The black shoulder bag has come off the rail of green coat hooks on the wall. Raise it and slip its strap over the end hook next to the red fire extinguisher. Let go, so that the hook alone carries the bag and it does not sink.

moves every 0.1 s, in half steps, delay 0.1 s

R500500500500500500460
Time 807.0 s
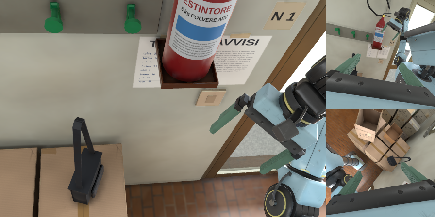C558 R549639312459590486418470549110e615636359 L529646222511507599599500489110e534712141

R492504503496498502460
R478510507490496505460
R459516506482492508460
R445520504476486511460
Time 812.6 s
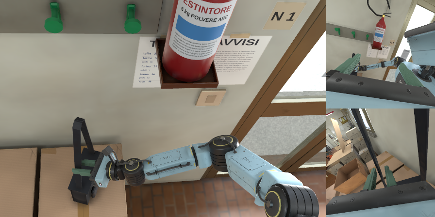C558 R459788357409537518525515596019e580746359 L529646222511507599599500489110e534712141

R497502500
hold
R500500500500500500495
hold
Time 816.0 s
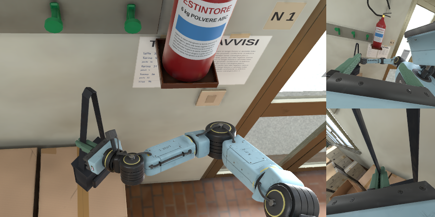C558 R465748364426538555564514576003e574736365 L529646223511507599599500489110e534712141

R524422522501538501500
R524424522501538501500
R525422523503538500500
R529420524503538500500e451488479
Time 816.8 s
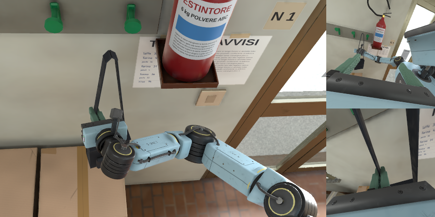C558 R477714374467538586594513530003e554730358 L529646223511507599599500489110e534712141

R537398537503518500500e457500458
R535406538e471486481
R534404545e482466505
R532410548e489458517
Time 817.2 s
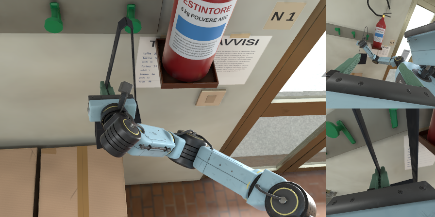C558 R485692383477537590597513520003e546727352 L529646222511507599599500489110e534712141

R527426547
R522444544
R514462538
R510478528
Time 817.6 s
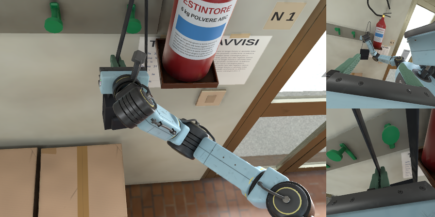C558 R490678393477537590597513520003e545718356 L529646222511507599599500489110e534712141

R503490514
hold
R500498497
hold
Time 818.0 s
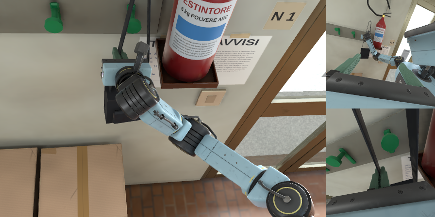C558 R491676396476537590597513520003e545717357 L529646223511507599599500489110e534712141

R501498499500500497500
hold
R500500506501502499500
R496502519501506499500
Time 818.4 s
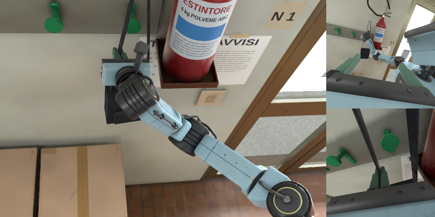C558 R491676396477538590597513520003e545716357 L529646223511507599599500489110e534712141

R496504531500510500500
R496502543500514500500
R498502547500512500500
R496498548
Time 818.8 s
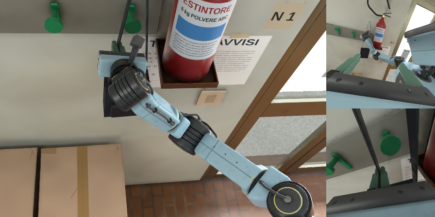C558 R490677404484537592598514512003e545715358 L529646223511507599599500489110e534712141

R496498548
R496498548
R497508541
R498526531
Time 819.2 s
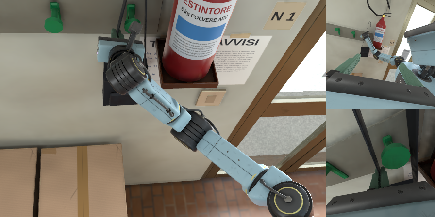C558 R489678414485537592598514511003e546713360 L529646223511507599599500489110e534712141

R496546519
R498556509
R497566500e517542494
R496576496
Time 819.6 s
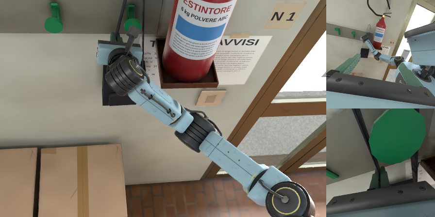C558 R488688418484537592598514511003e550717361 L529646223511508599599500489110e534712141

R493584496
R494588497
R496586499
R499580499
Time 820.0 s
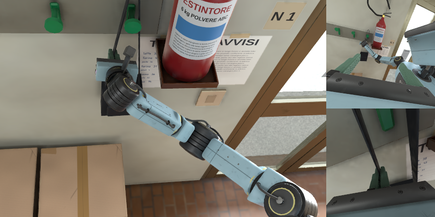C558 R487707418484536592598514511003e555728360 L529646223511507599599500489110e534712141

R500568497
R500550497
R500536497
R501526499
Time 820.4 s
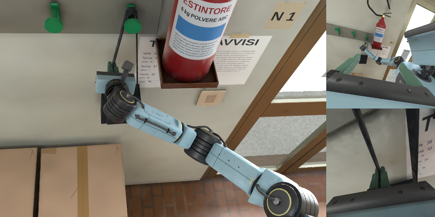C558 R486721418485537592598514511003e560734358 L529646223511507599599500489110e534712141

R501516499
R501506499
hold
hold
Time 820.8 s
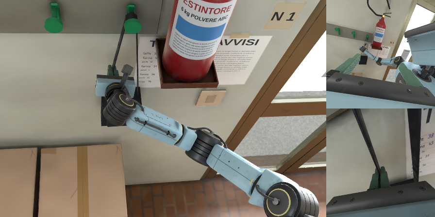C558 R486724418485537592598514511003e561736358 L529646223511507599599500489110e534712141

hold
R500498500500500500527
hold
hold
R501502499
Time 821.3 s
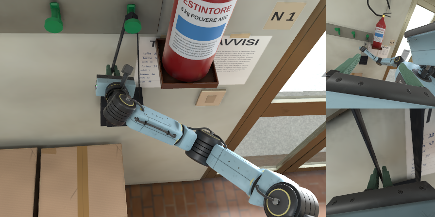C558 R486724418484537592598515511018e561736358 L529646222511507599599500489110e534712141

hold
hold
R501500493
R503500476
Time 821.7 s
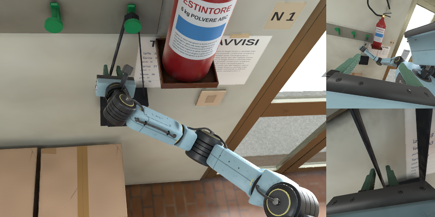C558 R486724418485537592598514511030e561736358 L529646222511507599599500489110e534712141

R507500452
R511498429
R513498412500500500540
R515496405500502500540e493526472
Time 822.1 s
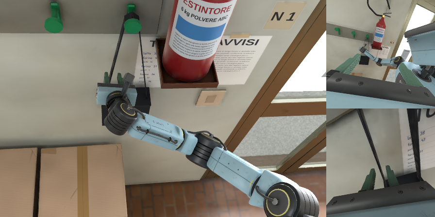C558 R488724408484537592598514511030e562739356 L529646223511507599599500489110e534712141

R515494407500502500540e489524468
R514492415500500500540e484526458
R511492429499500499540e481528450
R508494447499500499533e481526450
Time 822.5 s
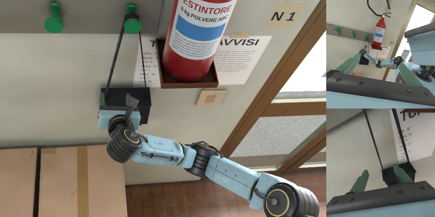C558 R491722389484537592598515511077e560744349 L529646222511507599599500489110e534712141

R504494469e486518465
hold
hold
hold
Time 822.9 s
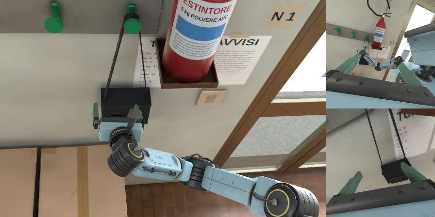C558 R492722381485537591598514511110e557748341 L529646222511507599599500489110e534712141

hold
hold
R500502500
hold
hold
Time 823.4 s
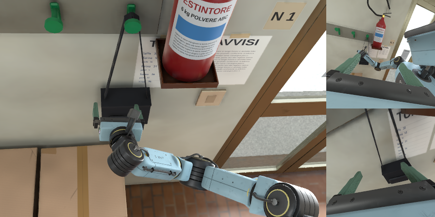C558 R492722381485537591598514511110e557748341 L529646222511507599599500489110e534712141

hold
hold
hold
hold
